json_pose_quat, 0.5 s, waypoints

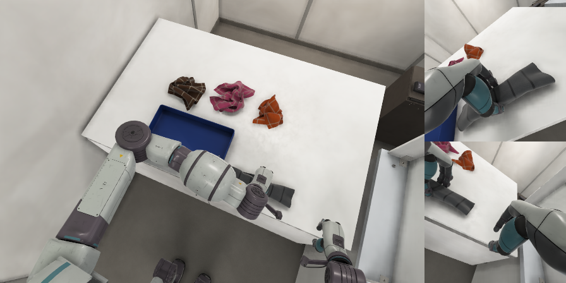R 555 -399 894, 0 0 -100, 100 0 0, 16, tips 21 33 153, 23 83 155, 9 54 93. L 645 -141 835, 0 0 -100, -100 -6 0, 42, tips 22 -20 154, 31 -82 155, 7 -82 156. Base. Camera 404 -83 1847, 30 20 -93, 45 -89 -4
{"right": {"position": [0.555, -0.399, 0.894], "rotation": [0.001, -0.706, -0.708, -0.002], "gripper": 0.016, "thumb": [0.021, 0.033, 0.153], "index": [0.023, 0.083, 0.155], "middle": [0.009, 0.054, 0.093]}, "left": {"position": [0.645, -0.141, 0.835], "rotation": [0.001, -0.727, 0.687, 0.002], "gripper": 0.042, "thumb": [0.022, -0.020, 0.154], "index": [0.031, -0.082, 0.155], "middle": [0.007, -0.082, 0.156]}, "base": [0.000, 0.000, 0.000]}

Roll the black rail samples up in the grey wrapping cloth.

{"right": {"thumb": [0.022, 0.032, 0.153], "index": [0.023, 0.084, 0.155]}, "left": {"position": [0.631, -0.140, 0.833], "rotation": [0.000, -0.727, 0.687, 0.003], "gripper": 0.027, "thumb": [0.025, -0.061, 0.144], "index": [0.029, -0.057, 0.147], "middle": [0.007, -0.068, 0.150]}}
